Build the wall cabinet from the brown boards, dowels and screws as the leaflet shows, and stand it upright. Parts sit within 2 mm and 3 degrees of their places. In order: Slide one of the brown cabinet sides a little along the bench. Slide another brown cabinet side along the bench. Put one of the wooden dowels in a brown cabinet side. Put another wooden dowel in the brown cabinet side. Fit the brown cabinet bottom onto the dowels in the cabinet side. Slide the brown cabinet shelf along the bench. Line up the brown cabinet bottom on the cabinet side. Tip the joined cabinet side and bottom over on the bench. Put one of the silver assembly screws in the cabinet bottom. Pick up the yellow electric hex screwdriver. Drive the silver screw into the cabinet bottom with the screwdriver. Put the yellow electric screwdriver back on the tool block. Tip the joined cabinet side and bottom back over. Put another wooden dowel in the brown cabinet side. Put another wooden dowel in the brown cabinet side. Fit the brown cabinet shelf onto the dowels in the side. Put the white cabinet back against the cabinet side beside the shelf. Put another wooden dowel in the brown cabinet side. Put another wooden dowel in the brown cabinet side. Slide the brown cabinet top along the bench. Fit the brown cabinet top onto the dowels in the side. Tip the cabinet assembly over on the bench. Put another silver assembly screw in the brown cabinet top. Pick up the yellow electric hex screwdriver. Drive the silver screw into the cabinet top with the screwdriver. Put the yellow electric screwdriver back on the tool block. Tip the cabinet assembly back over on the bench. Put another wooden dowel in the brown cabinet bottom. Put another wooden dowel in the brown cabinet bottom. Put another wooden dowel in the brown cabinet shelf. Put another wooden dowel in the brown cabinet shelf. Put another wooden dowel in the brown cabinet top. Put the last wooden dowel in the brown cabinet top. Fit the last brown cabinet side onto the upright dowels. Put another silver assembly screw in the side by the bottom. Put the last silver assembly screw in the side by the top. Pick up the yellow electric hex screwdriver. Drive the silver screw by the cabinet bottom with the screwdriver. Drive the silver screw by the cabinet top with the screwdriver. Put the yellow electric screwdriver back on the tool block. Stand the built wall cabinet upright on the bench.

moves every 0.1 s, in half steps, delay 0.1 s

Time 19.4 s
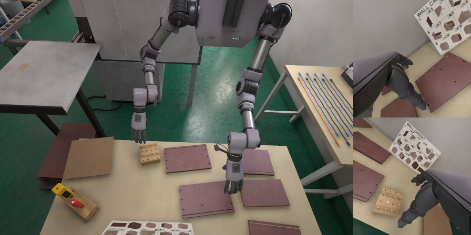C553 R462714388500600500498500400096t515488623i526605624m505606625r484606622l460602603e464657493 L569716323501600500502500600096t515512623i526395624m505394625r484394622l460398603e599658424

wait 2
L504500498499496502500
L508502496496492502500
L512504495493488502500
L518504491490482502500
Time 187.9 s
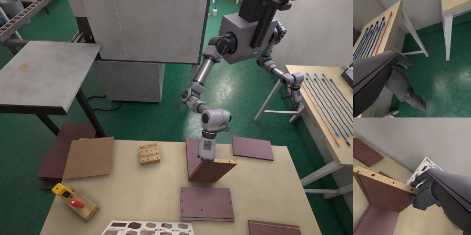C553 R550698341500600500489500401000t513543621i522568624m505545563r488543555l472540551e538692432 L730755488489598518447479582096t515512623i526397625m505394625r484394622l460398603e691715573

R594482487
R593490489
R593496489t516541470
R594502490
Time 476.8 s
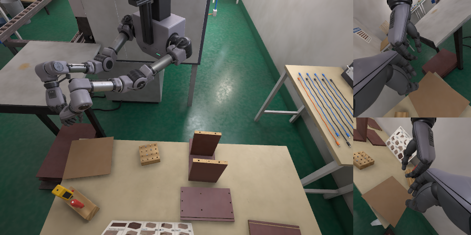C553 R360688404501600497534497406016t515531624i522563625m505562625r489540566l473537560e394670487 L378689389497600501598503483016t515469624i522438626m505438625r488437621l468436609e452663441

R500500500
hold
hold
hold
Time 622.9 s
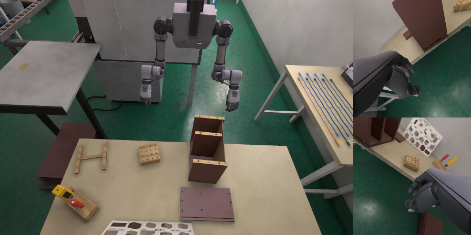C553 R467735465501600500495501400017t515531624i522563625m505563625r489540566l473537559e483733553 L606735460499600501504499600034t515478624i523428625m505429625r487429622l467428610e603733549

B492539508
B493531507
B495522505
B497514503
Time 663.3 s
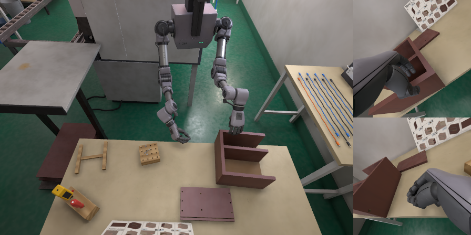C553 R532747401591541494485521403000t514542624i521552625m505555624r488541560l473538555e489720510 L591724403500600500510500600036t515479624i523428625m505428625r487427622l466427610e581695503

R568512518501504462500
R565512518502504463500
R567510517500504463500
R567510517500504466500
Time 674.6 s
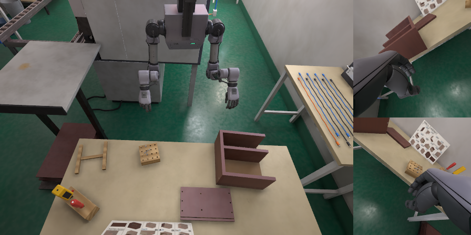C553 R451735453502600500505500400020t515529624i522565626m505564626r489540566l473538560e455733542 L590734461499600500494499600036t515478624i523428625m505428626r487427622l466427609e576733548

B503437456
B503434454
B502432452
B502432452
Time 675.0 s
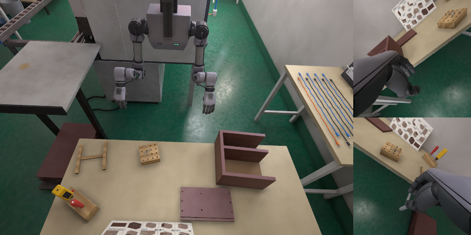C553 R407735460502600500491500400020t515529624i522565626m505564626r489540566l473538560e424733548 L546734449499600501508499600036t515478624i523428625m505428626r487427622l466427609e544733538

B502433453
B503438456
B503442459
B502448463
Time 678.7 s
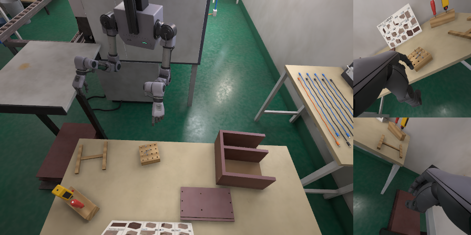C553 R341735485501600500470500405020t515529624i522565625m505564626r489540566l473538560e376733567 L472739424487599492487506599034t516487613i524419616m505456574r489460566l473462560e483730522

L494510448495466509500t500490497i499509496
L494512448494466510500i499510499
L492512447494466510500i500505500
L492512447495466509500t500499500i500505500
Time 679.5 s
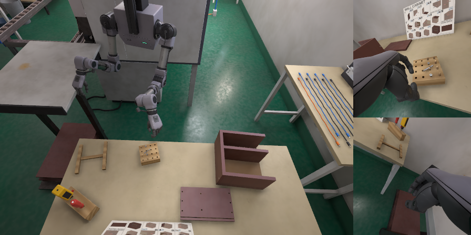C553 R341735485501600500470500405020t515529624i522565625m505564626r489540566l473538560e376733567 L468744401479595477439505579013t516475608i522436610m505456574r489460566l473462560e474722508

L491512445495464512500t500499500i500502499
L494512445495464509500t500494497i499507496m500500498r500500498l500500498
L493510450495468509500t500499500i500499500m500501500r500501500l500501500
L494508461496474507500m500500501
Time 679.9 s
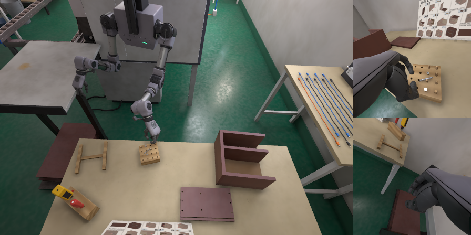C553 R341735485501600500470500405020t515529624i522565625m505564626r489540566l473538560e376733567 L466746389479593469421502561006t516470607i522441607m505456573r489460565l473462559e470714498

L496506476498482506500m500500501r500500501l500500501
L499504489
hold
hold
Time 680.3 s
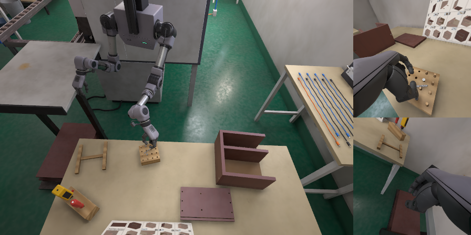C553 R341735485501600500470500405020t515529624i522565625m505564626r489540566l473538560e376733567 L466747384479591465414500552009t516471608i522436610m505457574r489460566l473462560e469711494

hold
L500528500500508500500t500499500i500501500
L500554500500514500500
L502554501500512500500
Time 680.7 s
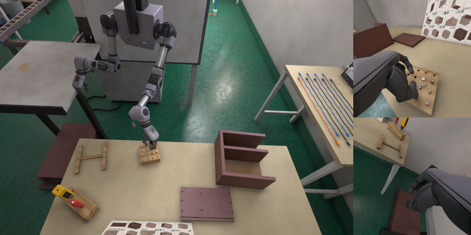C553 R341735485501600500470500405020t515529624i522565625m505564626r489540566l473538560e376733567 L466753384477591467417500556009t516470608i522437610m505457574r489460566l473462560e470712495

L502534501
L500522500
L500518500500502500500
L500514500
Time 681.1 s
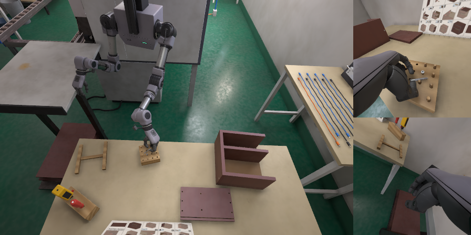C553 R341735485501600500470500405020t515529624i522565626m505564626r489540566l473538560e376733567 L466759384476591467419500559008t516470608i522437610m505457574r489460566l473462560e471713496

L501510498
L500506500
L499506502
hold
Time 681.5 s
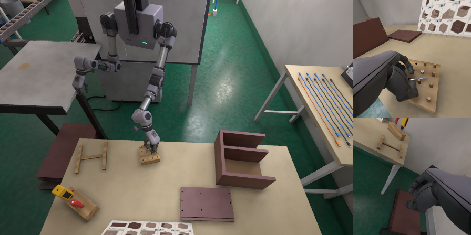C553 R341735485502600500470500405020t515529624i522565626m505564626r489540566l473538560e376733567 L466760384476591467419500559007t516469608i522437610m505457574r489460566l473462560e471713495

hold
Lt499501501
hold
L500504503
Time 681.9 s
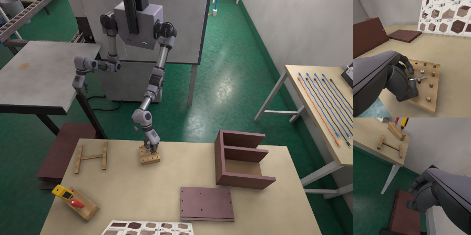C553 R341735485502600500470500405020t515529624i522565625m505564626r489540566l473538560e376733567 L466760384476591467419499559007t516469608i522437610m505457574r489460566l473462560e471713495

Lt498501501
hold
L499502502
hold
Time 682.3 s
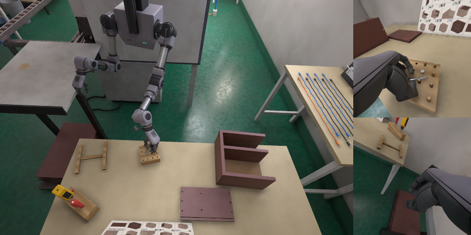C553 R341735485502600500470500405020t515529624i522565625m505564626r489540566l473538560e376733567 L466760384476591467419499559008t515469609i522437610m505457574r489460566l473462560e471713495

hold
hold
Lt500501500
Lt500498500i500502500
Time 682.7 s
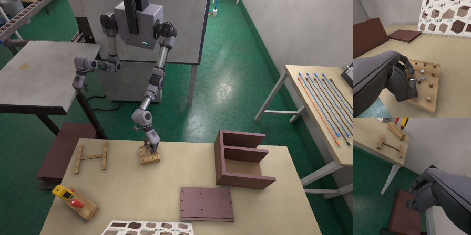C553 R341735485502600500470500405020t515529624i522565625m505564626r489540566l473538560e376733567 L466760384476591467419500559008t515470609i522437610m505457574r489460566l473462560e471713495

Lt500495500i499505500
hold
Lt500497500i499505500
Lt500498500i499505500
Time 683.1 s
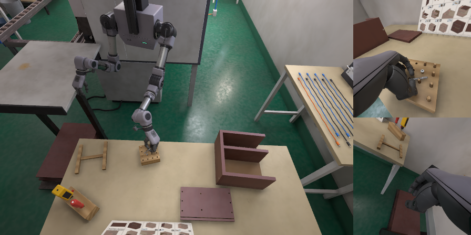C553 R341735485501600500470500405020t515529624i522565626m505564626r489540566l473538560e376733567 L466760384476591467419500559001t515465609i522443610m505457574r489460566l473462560e471713495

Lt500497500i499505500
Lt500497500i499505500
Lt500496500i500504500
Lt500499500i500501500
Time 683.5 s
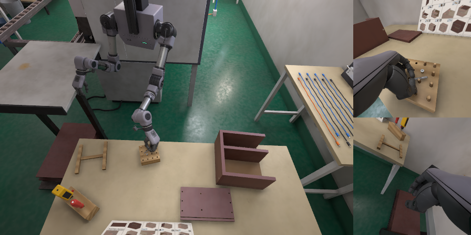C553 R341735485501600500470500405020t515529624i522565626m505564626r489540566l473538560e376733567 L466760384476591467419500559000t515463609i521448610m505457574r489460566l473462560e471713495

Lt501498498i500503498m500500499r500500499l500500499
Lt501495497i500505496m500500497r500500497l500500497
hold
Lt501494497i500506497m500500497r500500497l500500497
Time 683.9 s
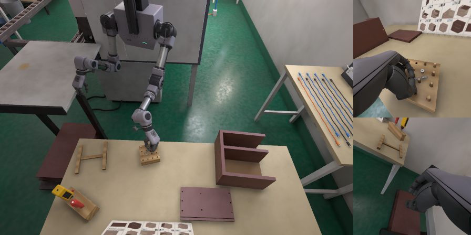C553 R341735485502600500470500405020t515529624i522565626m505564626r489540566l473538560e376733567 L466760384476591467419500559000t515463609i521448610m505457572r489460564l473462557e471713495

Li500505497m500500497r500500497l500500498
Lt501496498i500504498m500500497r500500497l500500498
Li500503498m500500497r500500497l500499498
Lr500499498
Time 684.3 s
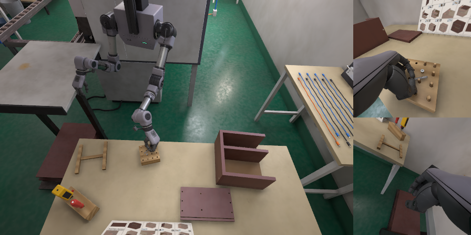C553 R341735485501600500470500405020t515529624i522565625m505564626r489540566l473538560e376733567 L466760384476591467419500559000t515463609i521448610m505456568r489460560l473462554e471713495

Ll500499500
Lr500499500
hold
hold
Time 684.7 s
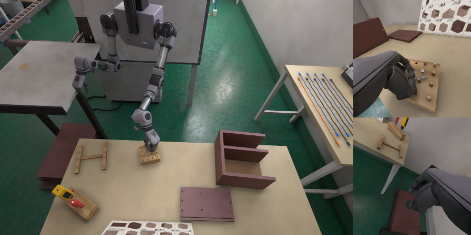C553 R341735485501600500470500405020t515529624i522565625m505564626r489540566l473538560e376733567 L466760384476591467419500559000t515463609i521448610m505456567r488459559l473461554e471713495

hold
L500496500
L500492500
L500488500
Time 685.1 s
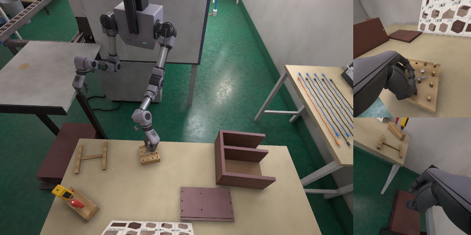C553 R341735485502600500470500405020t515529624i522565625m505564626r489540566l473538560e376733567 L466759384476591467419500559000t515463609i521448610m505456567r488459560l473461554e471713495

L500482500
L500466500
L500448500
L500442500
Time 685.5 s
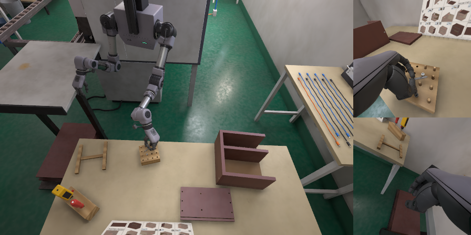C553 R341735485502600500470500405020t515529624i522565625m505564626r489540566l473538560e376733567 L466752384476591467419500559000t515463609i521448610m505456567r488459560l473461554e471713495

L500450500
L500470500
L500490500
hold
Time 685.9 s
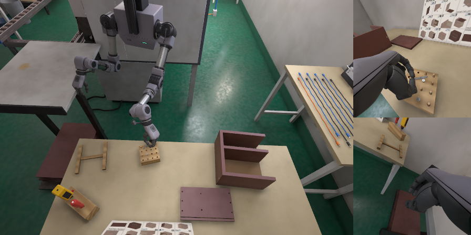C553 R341735485502600500470500405020t515529624i522565625m505564626r489540566l473538560e376733567 L466745384476591467419500559000t515463609i521448610m505456567r488459560l473461554e471712495

hold
hold
L510490498502506494500
L521478497507514488500
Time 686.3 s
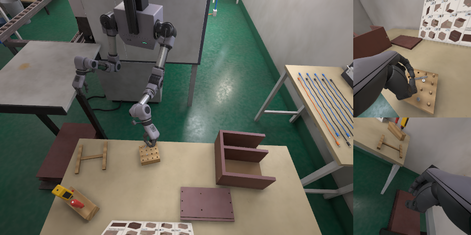C553 R341735485501600500470500405020t515529624i522565625m505564626r489540566l473538560e376733567 L466745384477592468420501560000t515463609i521448610m505456567r488459560l473461554e471712495

L532468496510522482500
L537468497512526479500
L537468497514528478500
L538468495512528479500
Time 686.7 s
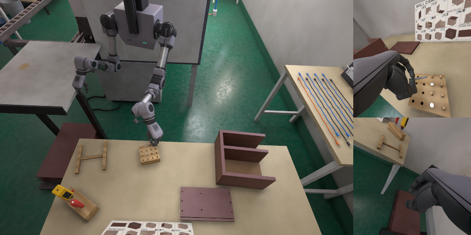C553 R341735485502600500470500405020t515529624i522565625m505564626r489540566l473538560e376733567 L474738384486597480433506574000t515463609i521448610m505456567r488459560l473461554e475710491

L535468496512526479500
L535472496514528478500
L532476496512528479500
L534476494512528479500
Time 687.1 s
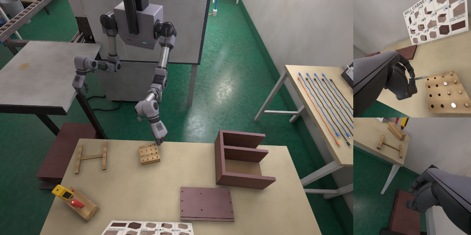C553 R341735485502600500470500405020t515529624i522565626m505564626r489540566l473538560e376733567 L482732383499600490451508587000t515463609i521448610m505456567r488459560l473461554e479708488

L532478496512528479500
L531480494512528479500
L529482496512528479500
L529484496512528479500
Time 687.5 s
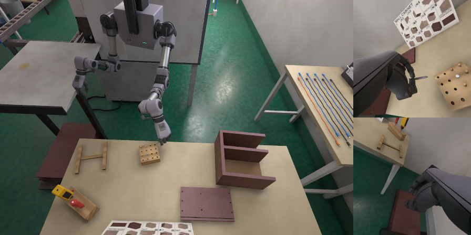C553 R341735485502600500470500405020t515529624i522565625m505564626r489540566l473538560e376733567 L489728382513599498471506596000t515463609i521448610m505456567r488459560l473461554e482704484

L529484496512528479500
L527486496511528481500
L525488495511528481500
L527490496512528479500
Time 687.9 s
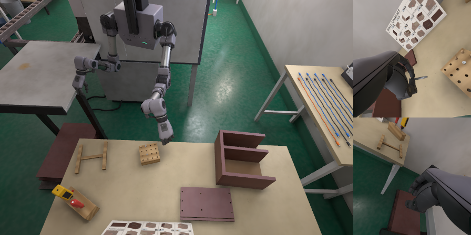C553 R341735485502600500470500405020t515529624i522565625m505564626r489540566l473538560e376733567 L496724382529596502493500600000t515463609i521448610m505456567r488459560l473461554e485702481

L524490496511528481500
L523492498511530481500
L523494498510528479500
L523494498510528479500
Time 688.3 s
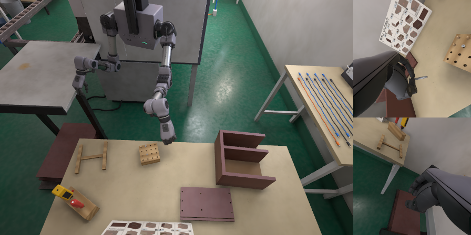C553 R341735485502600500470500405020t515529624i522565626m505564626r489540566l473538560e376733567 L502723381543590502513491599000t515463609i521448610m505456567r488459560l473461554e487700480

L523494498511530481500
L521496500511530481500
L523500501511530481500
L522502502510528479500
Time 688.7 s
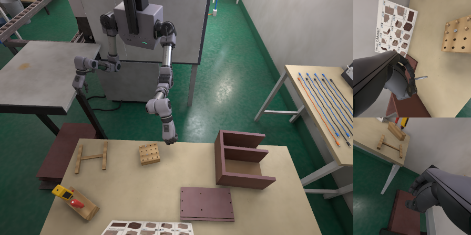C553 R341735485502600500470500405020t515529624i522565626m505564626r489540566l473538560e376733567 L507721381556583498533480592000t515463609i521448610m505456567r488459560l473461554e489699479

L520502504510528479500
L520502504511528481500
L520504504511530481500
L520506504510530479500
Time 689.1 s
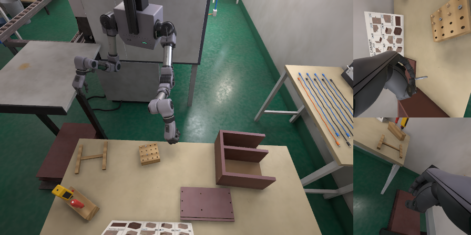C553 R341735485502600500470500405020t515529624i522565625m505564626r489540566l473538560e376733567 L512722381567573490548467581000t515463609i521448610m505456567r488459560l473461554e491700480

L519508505510528479500
L520508507511528481500
L520508507510530482500
L522510508508530481500
